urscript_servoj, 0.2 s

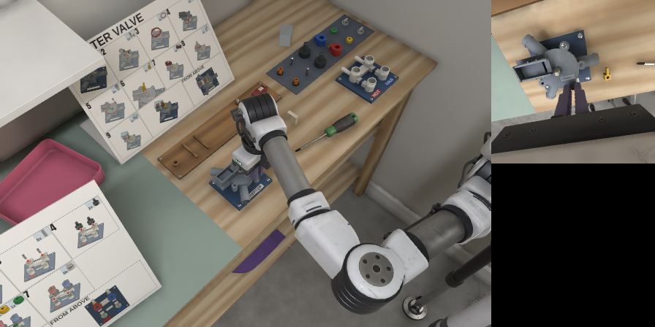R joints -84 96 86 108 83 92 -24, 656 234 71, 0 -1 -100, -1 -100 1, 8. Torso joints 610. Base. Camera 299 631 931, 38 -39 -84, -71 -70 0
servoj([-1.4624, 1.6736, 1.5052, 1.8830, 1.4482, 1.5984, -0.4199])
rq_move(237)
set_torso([0.610])
set_base([0.000, 0.000, 0.0000])

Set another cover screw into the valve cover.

servoj([-1.4615, 1.6682, 1.5131, 1.8834, 1.4557, 1.5931, -0.4201])
rq_move(255)
